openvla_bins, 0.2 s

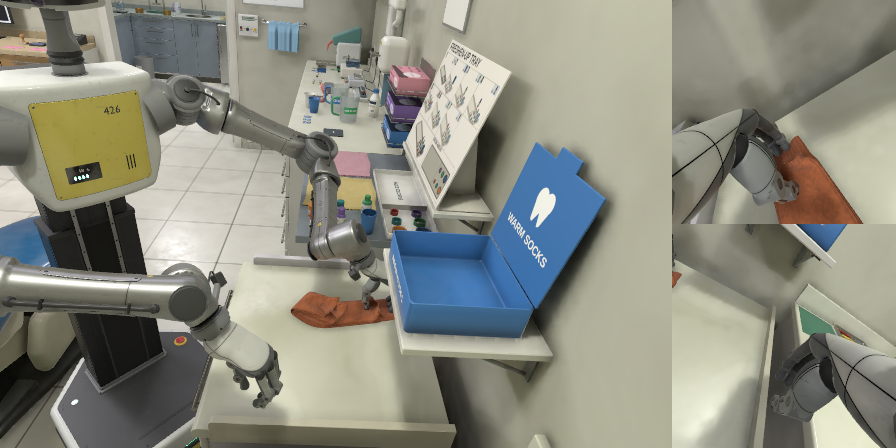R -147 293 739, -7 85 52, 94 22 -24, 22, tips 15 32 134, 25 70 136, 7 70 135, -11 70 131. L 116 218 1087, -11 85 51, -98 -2 -18, 46, tips 13 -19 134, 25 -81 136, 7 -82 135, -11 -83 131. Base. Camera 1562, 8 -85 -52

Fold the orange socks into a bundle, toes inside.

128 128 128 128 128 128 54 128 128 128 128 128 128 128 128 128 128 128 128 126 127 128 128 128 128 90 129 126 128 128 132 128 128 131 128 128 130 128 128 128 128
